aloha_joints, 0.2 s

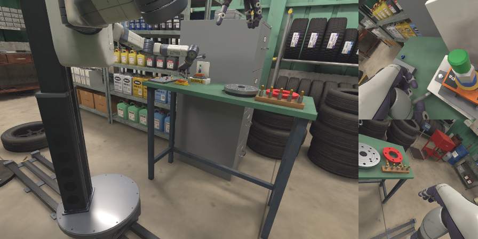R joints 91 56 -56 105 72 -97 42, 556 -286 1209, 0 0 -100, 100 0 0, 96, tips 15 -12 123, 21 106 124, 4 106 125, -13 107 122, -28 104 102. L joints 65 43 -68 75 43 -114 128, 586 409 902, 0 0 -100, 26 -97 0, 16, tips 17 -24 107, 18 -67 108, 6 -44 74, -10 -40 66, -22 -40 59. Torso joints 710. Base. Camera 228 -903 1129, 23 90 -38, 97 -22 5
[1.129, 0.747, -1.180, 1.317, 0.746, -1.997, 2.229, 0.17, 0.017, -0.024, 0.107, 0.018, -0.067, 0.108, 0.006, -0.044, 0.074, -0.010, -0.040, 0.066, -0.022, -0.040, 0.059, 1.584, 0.981, -0.975, 1.832, 1.257, -1.701, 0.728, 1.00, 0.015, -0.012, 0.123, 0.021, 0.106, 0.124, 0.004, 0.106, 0.125, -0.013, 0.107, 0.122, -0.028, 0.104, 0.102, 0.710, 0.000, 0.000, 0.000]

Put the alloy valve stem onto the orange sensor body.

[1.121, 0.741, -1.181, 1.302, 0.740, -1.983, 2.228, 0.14, 0.017, -0.027, 0.107, 0.018, -0.066, 0.108, 0.006, -0.044, 0.074, -0.010, -0.040, 0.066, -0.021, -0.040, 0.058, 1.584, 0.981, -0.975, 1.832, 1.257, -1.701, 0.728, 1.00, 0.015, -0.012, 0.123, 0.021, 0.106, 0.124, 0.004, 0.106, 0.125, -0.013, 0.107, 0.122, -0.028, 0.104, 0.102, 0.710, 0.000, 0.000, 0.000]
